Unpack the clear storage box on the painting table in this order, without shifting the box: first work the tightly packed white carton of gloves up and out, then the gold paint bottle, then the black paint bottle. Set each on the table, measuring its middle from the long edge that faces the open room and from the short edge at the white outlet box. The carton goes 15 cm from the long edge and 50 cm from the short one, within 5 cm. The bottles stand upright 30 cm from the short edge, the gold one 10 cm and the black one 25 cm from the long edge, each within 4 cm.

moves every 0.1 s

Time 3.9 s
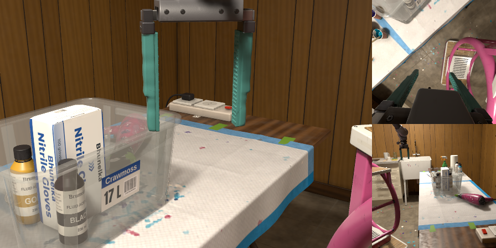C517 R505536358500600500598500520080e577407369

R501499500
R497499505500501500500
R492499513500502500500
R485500524499504500500
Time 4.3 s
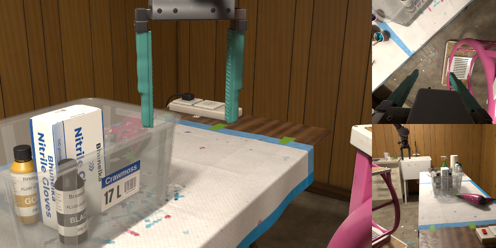C517 R503536362500600500598500518080e576408370

R479500533499507500500
R475499540499509500500
R473499542499510500500
R472499545499512500500
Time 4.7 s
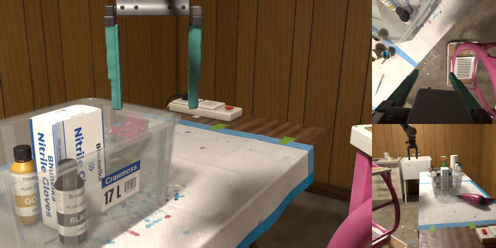C517 R491536379501600498600500504080e569412377

R472499545498513500500
R472499545498513501500
R471499545499513501500
R471500544499514501500
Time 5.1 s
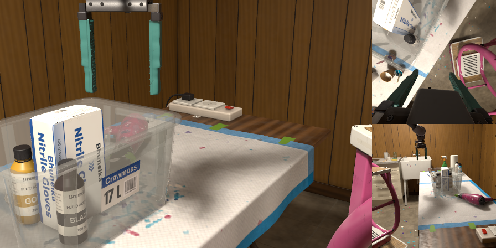C517 R478536399500600495599500484080e560419386

R471501544498514501500
R472501545498514501500
R472502545499513501500
R471504544499513501500
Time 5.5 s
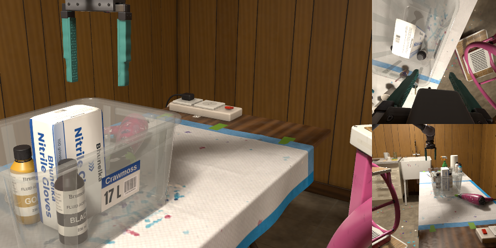C517 R466537418498600493594500465080e552429395

R471506543498512501500
R472508543499512501500
R473511542499511501500
R475515536499509501500
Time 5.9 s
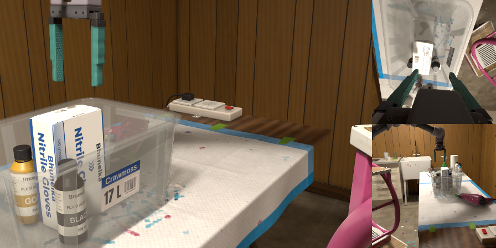C517 R453541436496600491586499449080e542445405

R479518530500506501500
R485519519500504501500
R491520511
R496514503
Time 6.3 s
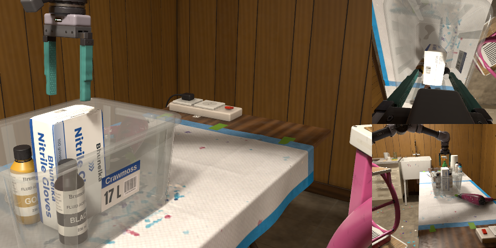C517 R447550444495599491583499445080e537461412

R499505500
hold
hold
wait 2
R502498499
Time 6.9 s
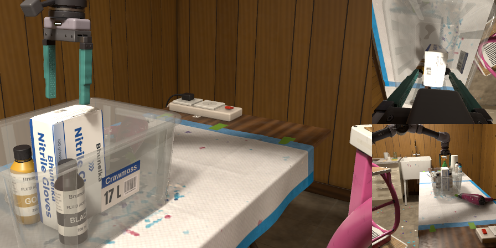C517 R447551444495599491583499445080e536462412

R502497498
hold
hold
hold
R502506498
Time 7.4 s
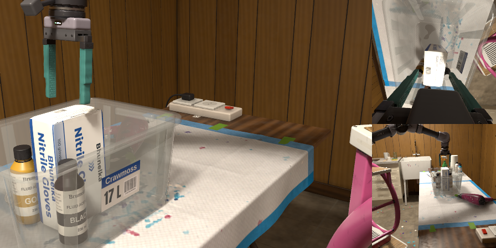C517 R447551444495599491583500445080e536462412

R502515497
R501522496500501501500
R500524496
R500524496
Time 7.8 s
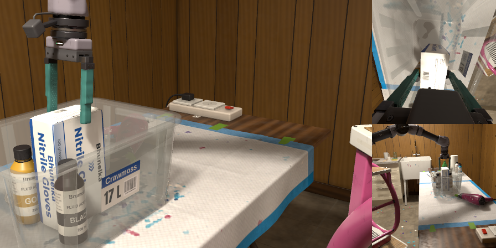C517 R447561442494599491583500444080e535464412

R500523497
R500519498
R500514498
R500506499
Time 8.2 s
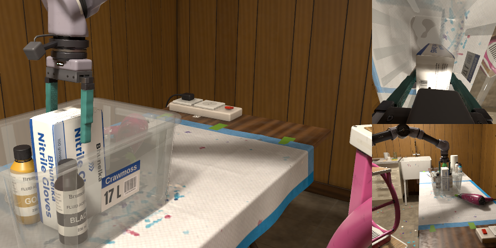C517 R447569442494599491583500444080e534469412

hold
hold
R501498499500500500496
hold
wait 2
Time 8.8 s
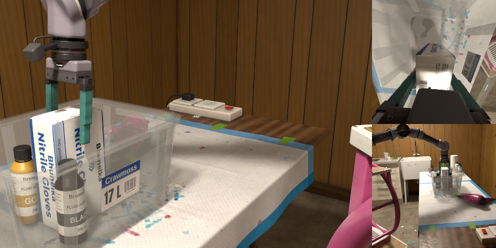C517 R446569442494599491583500444076e534470412

R501498500500500500496
hold
R501499499501500500496
hold
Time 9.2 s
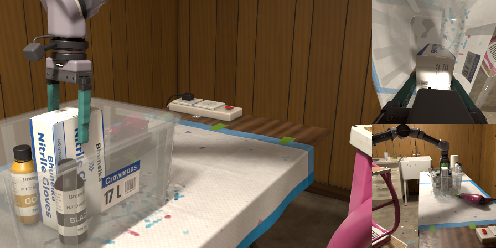C517 R446569442494599491583500444068e534470412

R501498499500500500496
hold
R501498499500500500496
R501498499
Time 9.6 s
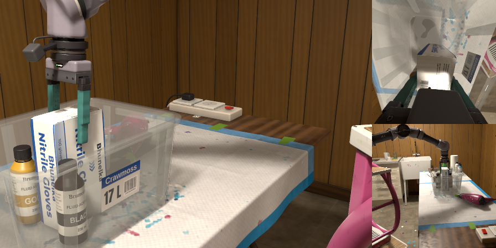C517 R446569442494599492583500444066e534470412

R501498499500500500496
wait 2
R501487499
R501475499
R501463499
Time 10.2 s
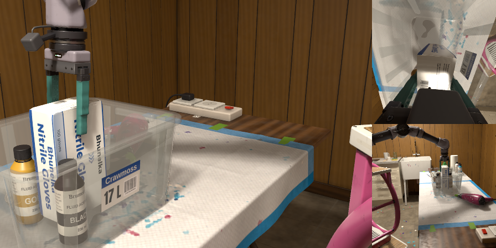C517 R446563442495599491583500444065e534468411

R501457500
R501454500
R501454500
R501456499
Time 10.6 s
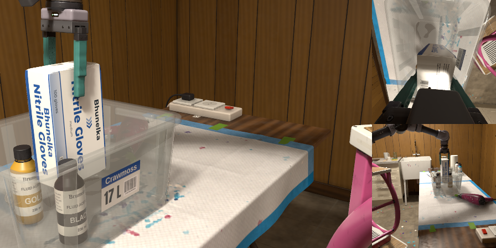C517 R446545442495599491583500444065e537460410

R501456500
R502452500
R505448502
R512449508
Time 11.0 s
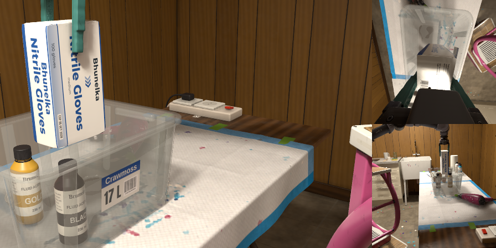C517 R448525442495599491583500444065e540453410

R521455516
R527470520
R527484520
R518494512
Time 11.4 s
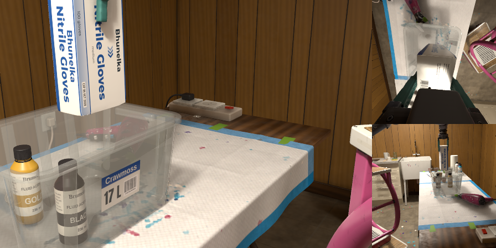C517 R458515451494599491583500444065e547442412

hold
hold
R501497500
hold
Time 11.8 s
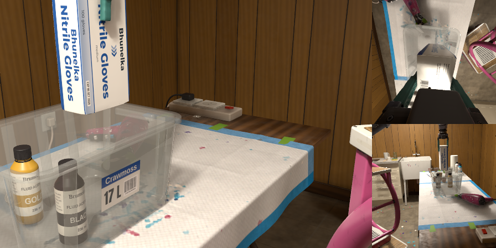C517 R458515451494599491583500444065e548440412

hold
R511497507500502500500
R523496516500504500500
R534494526500506501500
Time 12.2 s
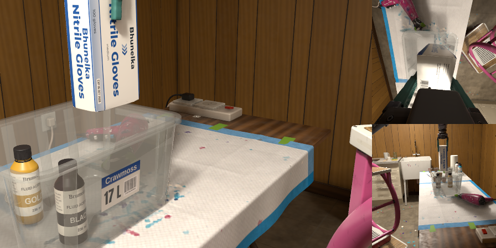C517 R464514456494599491581500441065e550437413

R539493529500507501500
R542493532500509500500
R543494533500510499500
R543495533500511499500
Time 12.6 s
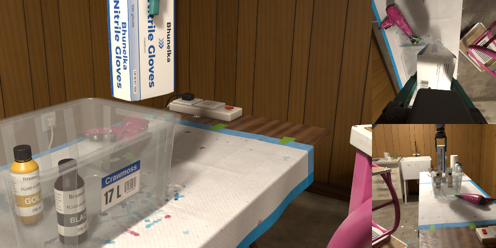C517 R481513471493599492572500431065e560428417

R543496533500511500500
R543500533501512500500
R543505533500512500500
R541511532500512500500
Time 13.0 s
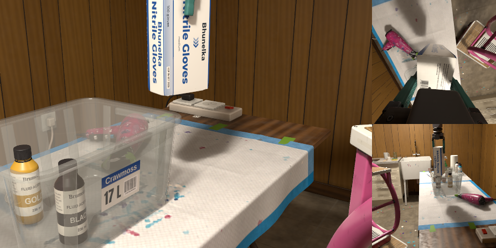C517 R499515485491599494558500419065e568422421

R540518531500512500500
R536525527500512499500
R532531525500512499500
R527539521500511500500
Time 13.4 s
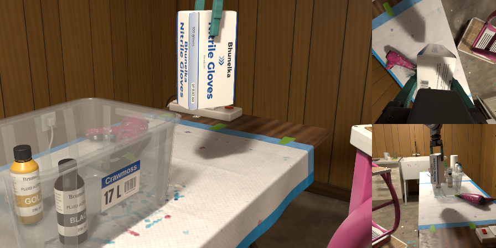C517 R514528498490599495543500410065e571423428

R523543517500510500500
R517546512500509500500
R513549509500509499500
R509548505500507499500
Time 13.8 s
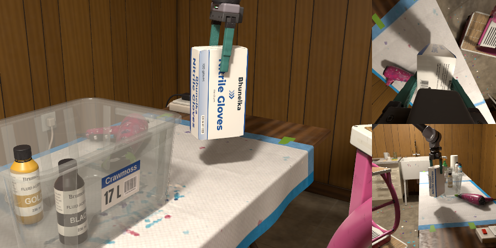C517 R520549503490599497530500405065e568430435

R506545503500505500500
R503537501
R502529500
R501520499
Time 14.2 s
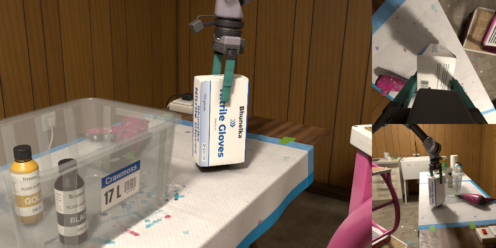C517 R521565504490599497528500404065e564439440

R501514499
R500509499
R500507498500500500515
R500503499
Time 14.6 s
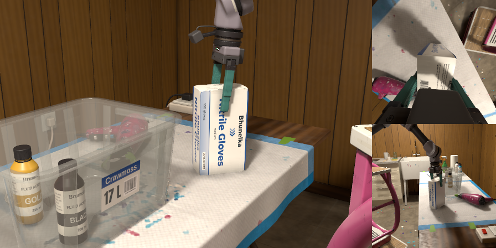C517 R521570504490599497528500404065e563442442

R501500499
hold
hold
hold
R501487499
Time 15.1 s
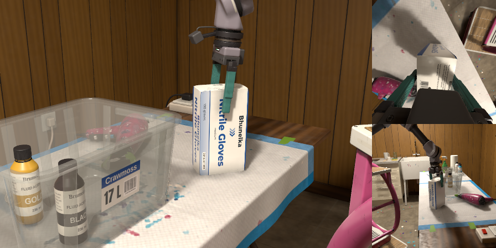C517 R521570504490599497528500404080e563443442

R500474499
R497462496
R491459491
R479464482500501500500
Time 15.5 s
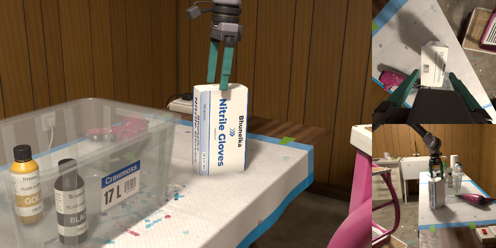C517 R518555502489599497527500404080e565435437

R468475473500502501500
R461485467500503502500
R459492466499504503500
R458497467499505504500
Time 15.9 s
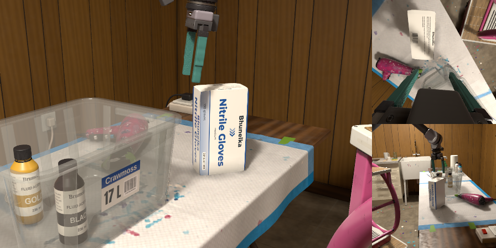C517 R502549488486599497522500403080e561432427

R459498467499505504496
R459499466499505504500
R458499466500506504500
R458498466500506504495
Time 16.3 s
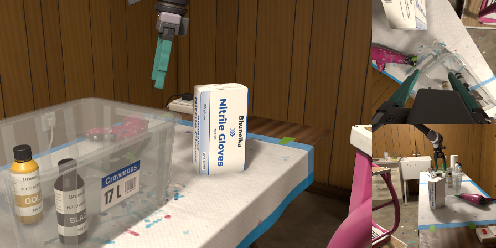C517 R484549474480598497514500401072e555434418

R458498466500506505500
R458500467500506505500
R458500467499505505500
R458502467499505504500
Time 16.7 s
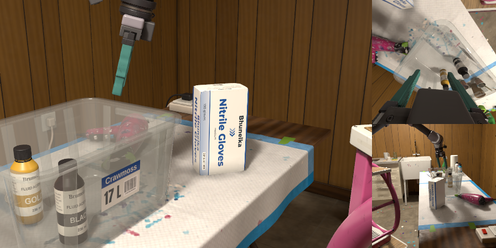C517 R466550460474597498506500400072e548438409

R458503468500506504500
R458506468501506504500
R459509470501505505500
R460514472500504504500
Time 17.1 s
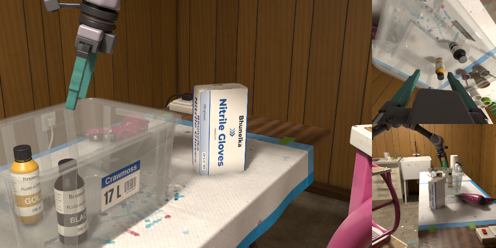C517 R447554446469595501498500400072e541446400

R462517475500504503500
R467520480500503503500
R474522486
R483521493
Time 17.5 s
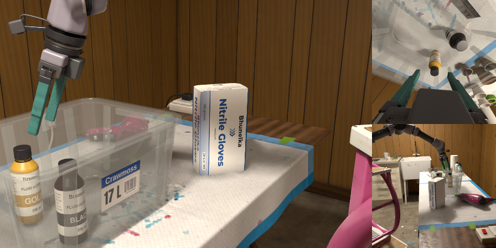C517 R434563439466594502494500400072e534459396

R489517496
R495509499
hold
hold
hold
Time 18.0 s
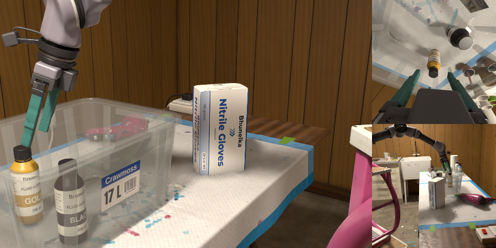C517 R432567438466594502494500400072e532465397

hold
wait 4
R499506501
R496514501
R493523500
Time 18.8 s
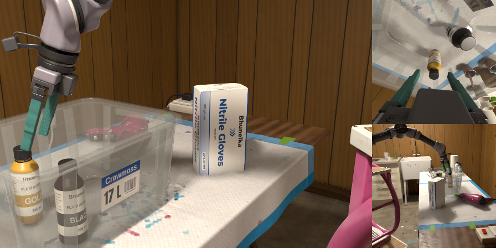C517 R431570439466594502494500400072e531468397

R490526500
R490530501
R490529500
R492527500
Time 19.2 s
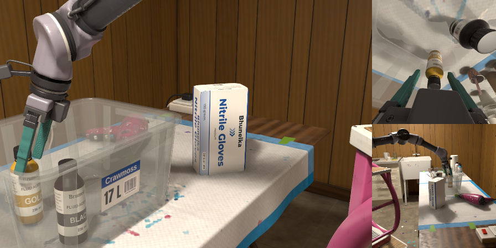C517 R426583439466594502494500400072e528483400

R493523500
R494518501
R495512500
R498505500
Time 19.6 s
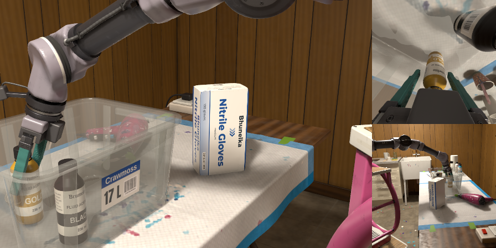C517 R424592439466594502494500400072e528494402

hold
hold
R501499499500500500496
hold
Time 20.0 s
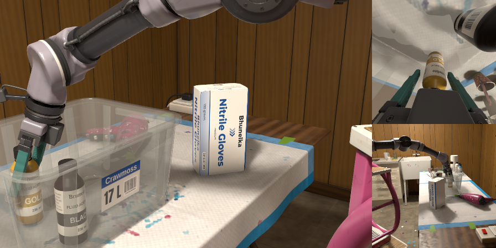C517 R423592439466594502494500400072e527495402

hold
hold
R501498500500500500496
hold
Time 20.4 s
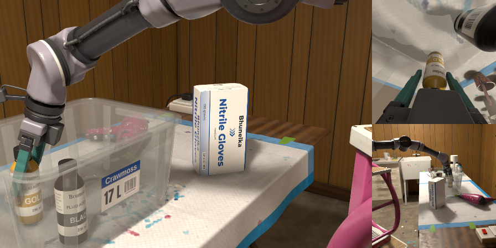C517 R423592439466594502494500400064e527495403

R501498500500500500496
hold
R502498499501500500496
hold
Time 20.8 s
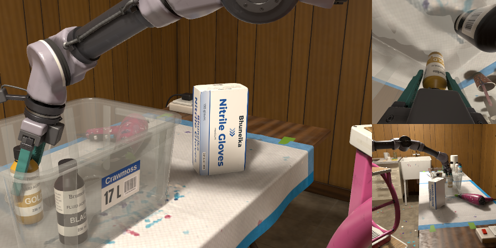C517 R423592439466594502494500400056e527495402

R501498499500500501496
hold
R500498500500500500496
hold
